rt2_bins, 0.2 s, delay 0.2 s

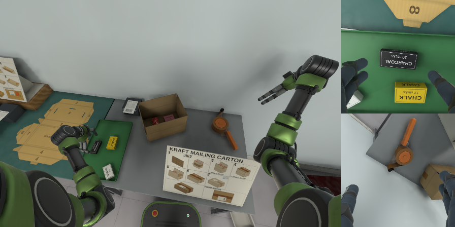R 646 -463 359, 12 36 -92, -65 73 20, 126, tips 0 -75 146, 12 74 147, -12 74 147. L 465 500 83, 0 1 -100, 100 -8 0, 98, tips 0 58 145, 12 -57 147, -12 -57 147. Base. Camera 107 4 908, 59 3 -81, 6 -100 0

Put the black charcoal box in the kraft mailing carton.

0 128 128 128 128 128 128 0 128 128 128 128 128 128 128 128 128 128 128 115 128 128 128 54 128 128 128 128 128 128 128 128 128 128 128 128
